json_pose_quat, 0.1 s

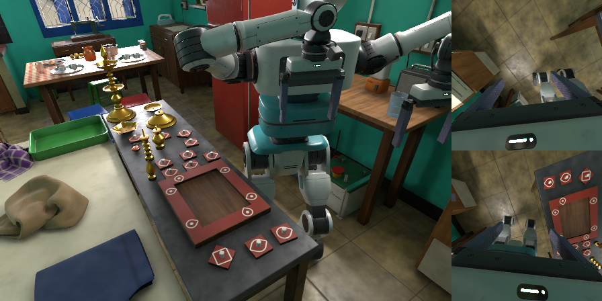R 301 -56 278, 0 0 -100, 0 -100 0, 128. L 350 271 197, 0 0 -100, 0 -100 0, 128. Base. Camera 989 -325 634, -84 4 -55, 8 100 -5
{"right": {"position": [0.301, -0.056, 0.278], "rotation": [0.000, -1.000, 0.000, 0.002], "gripper": 0.128}, "left": {"position": [0.350, 0.271, 0.197], "rotation": [0.000, 1.000, 0.001, -0.001], "gripper": 0.128}, "base": [0.000, 0.000, 0.000]}

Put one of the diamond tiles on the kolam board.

{"right": {"position": [0.299, -0.056, 0.279], "rotation": [0.000, -1.000, 0.000, 0.000]}, "left": {"position": [0.348, 0.271, 0.198], "rotation": [0.000, 1.000, 0.001, 0.001]}, "base": [-0.001, 0.000, -0.014]}
